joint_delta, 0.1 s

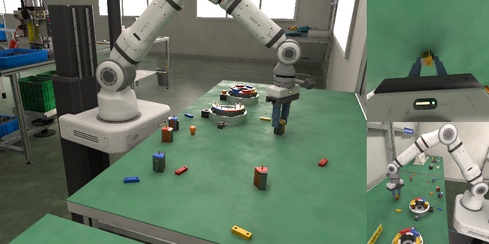R joints -17 35 94 0 51 36, 605 167 39, 0 0 -100, -32 -95 0, 33. Torso joints 444. Base. Camera 848 -796 389, -50 79 -35, 84 54 1

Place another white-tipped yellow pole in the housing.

R500496502500502503467 B500500500
